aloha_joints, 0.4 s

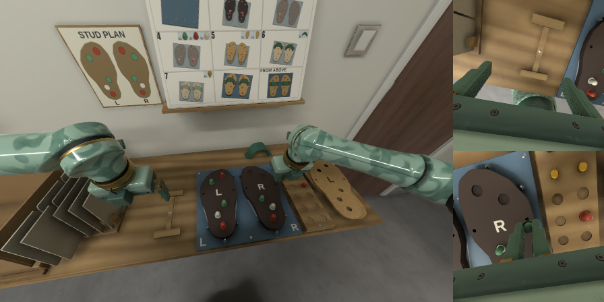R joints 81 46 -79 112 96 -101 -92, 510 -192 73, 24 4 -97, 14 -99 0, 13. L joints 109 59 -100 137 -128 101 56, 386 222 138, 14 1 -99, 15 -99 1, 110. Torso joints 274. Base. Head 0 43. Camera 176 0 507, 74 0 -68, 0 -100 0
[1.909, 1.027, -1.749, 2.399, -2.235, 1.766, 0.977, 1.00, 1.412, 0.803, -1.381, 1.954, 1.677, -1.769, -1.607, 0.12, 0.274, 0.000, 0.000, 0.000, 0.000, 0.743]

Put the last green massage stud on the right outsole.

[1.909, 1.026, -1.748, 2.399, -2.235, 1.766, 0.978, 1.00, 1.398, 0.611, -1.384, 1.724, 1.610, -1.733, -1.660, 0.00, 0.274, 0.000, 0.000, 0.000, -0.002, 0.743]
